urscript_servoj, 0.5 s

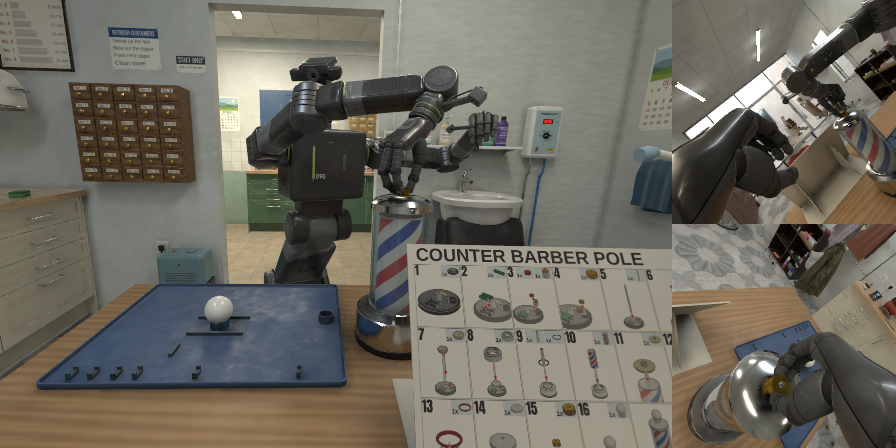R joints 111 -3 -105 42 -97 115 -61, 585 -87 331, 0 0 -100, 12 -99 0, 21, tips 15 29 124, 24 64 125, 5 65 124, -10 43 56, -22 42 51. L joints 47 83 -22 113 133 -39 -41, 443 269 426, 48 -51 -71, -39 60 -69, 16, tips 15 -31 124, 21 -62 125, 4 -62 126, -12 -62 122, -28 -65 109. Torso joints 314. Base. Camera 1103 -502 397, -87 45 -22, 45 89 2
servoj([1.9359, -0.0589, -1.8303, 0.7412, -1.6967, 2.0014, -1.0635]) # right
rq_move(200) # right
set_thumb([0.015, 0.029, 0.124]) # right
set_index([0.024, 0.064, 0.125]) # right
set_middle([0.005, 0.065, 0.124]) # right
set_ring([-0.010, 0.043, 0.056]) # right
set_little([-0.022, 0.042, 0.051]) # right
servoj([0.8154, 1.4562, -0.3901, 1.9698, 2.3269, -0.6854, -0.7097]) # left
rq_move(213) # left
set_thumb([0.015, -0.031, 0.124]) # left
set_index([0.021, -0.062, 0.125]) # left
set_middle([0.004, -0.062, 0.126]) # left
set_ring([-0.012, -0.062, 0.122]) # left
set_little([-0.028, -0.065, 0.109]) # left
set_torso([0.314])
set_base([0.000, 0.000, 0.0000])

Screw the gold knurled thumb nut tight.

servoj([1.9371, -0.0676, -1.8315, 0.7202, -1.6975, 2.0051, -1.0753]) # right
rq_move(190) # right
set_thumb([0.015, 0.027, 0.124]) # right
set_index([0.024, 0.066, 0.125]) # right
set_middle([0.005, 0.068, 0.125]) # right
servoj([0.8155, 1.4551, -0.3904, 1.9687, 2.3266, -0.6861, -0.7102]) # left
set_index([0.021, -0.063, 0.126]) # left
set_middle([0.004, -0.063, 0.126]) # left
set_base([0.000, 0.000, -0.0002])
